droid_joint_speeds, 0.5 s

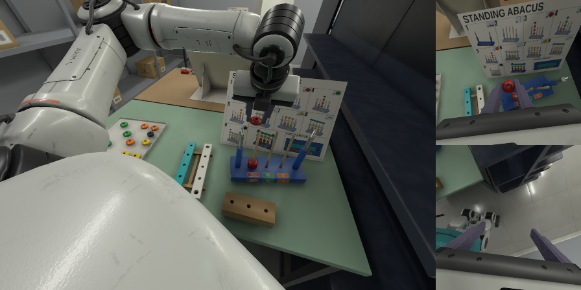R joints -15 100 58 129 -53 115 -127, 251 -340 287, 0 0 -100, 0 -100 0, 128. L joints 118 49 -103 118 -100 94 97, 490 265 220, 42 27 -87, 53 -85 -1, 34. Torso joints 340. Base. Head 46 44. Camera 128 59 493, 50 52 -69, 72 -70 0

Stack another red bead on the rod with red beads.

[0.00, 0.00, 0.00, 0.00, 0.00, 0.00, 0.00, 0.00, -0.01, -0.10, 0.02, -0.08, 0.02, 0.01, 0.02, 0.81, 0.000, 0.000, 0.000, 0.000, 0.00, 0.00]
